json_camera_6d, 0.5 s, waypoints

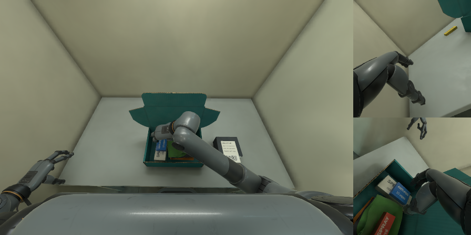R -60 110 595, 2 39 92, -100 -4 3, 61, tips 16 8 124, 27 85 125, 6 85 125, -13 40 66. L -498 222 526, 0 26 97, 0 97 -26, 96, tips 17 12 122, 29 -102 125, 6 -106 125, -13 -40 70. Base. Head 0 54. Camera 678, 0 -58 -81
{"right": {"position": [-0.060, 0.110, 0.595], "rotation": [-0.047, 0.919, -0.391, -0.999, -0.037, 0.033], "gripper": 0.061, "thumb": [0.016, 0.008, 0.124], "index": [0.027, 0.085, 0.125], "middle": [0.006, 0.085, 0.125], "ring": [-0.013, 0.040, 0.066]}, "left": {"position": [-0.498, 0.222, 0.526], "rotation": [1.000, 0.002, 0.002, -0.001, 0.966, -0.257], "gripper": 0.096, "thumb": [0.017, 0.012, 0.122], "index": [0.029, -0.102, 0.125], "middle": [0.006, -0.106, 0.125], "ring": [-0.013, -0.040, 0.070]}, "base": [0.000, 0.000, 0.000], "head": [0.001, 0.949]}

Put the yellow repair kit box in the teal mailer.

{"right": {"position": [-0.039, 0.110, 0.590], "rotation": [-0.137, 0.886, -0.444, -0.991, -0.120, 0.068], "gripper": 0.061, "thumb": [0.016, 0.008, 0.124], "index": [0.027, 0.086, 0.125], "middle": [0.006, 0.086, 0.125], "ring": [-0.013, 0.040, 0.066]}, "left": {"position": [-0.483, 0.195, 0.540], "rotation": [0.994, 0.091, -0.054, -0.102, 0.955, -0.280], "gripper": 0.096, "thumb": [0.017, 0.013, 0.122], "index": [0.029, -0.106, 0.123], "middle": [0.006, -0.107, 0.125], "ring": [-0.013, -0.040, 0.067]}, "base": [0.000, 0.000, 0.000], "head": [0.001, 0.948]}
